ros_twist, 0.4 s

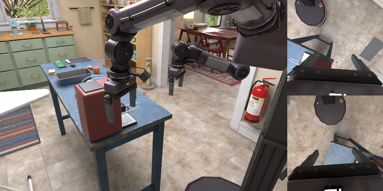R 372 50 182, 0 0 -100, 0 100 0, 110. L 393 470 261, 0 0 -100, 0 100 0, 110. Base. Camera 37 903 612, 47 -75 -46, -85 -53 1

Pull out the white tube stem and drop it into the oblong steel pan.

right_twist: {linear: {x: 0.001, y: 0.001, z: 0.000}, angular: {x: 0.00, y: 0.00, z: 0.00}}
right_gripper: {position: 0.110}
left_twist: {linear: {x: 0.002, y: 0.000, z: -0.001}, angular: {x: 0.00, y: 0.00, z: 0.00}}
left_gripper: {position: 0.110}
cmd_vel: {linear: {x: 0.125, y: -0.189}, angular: {z: 0.465}}
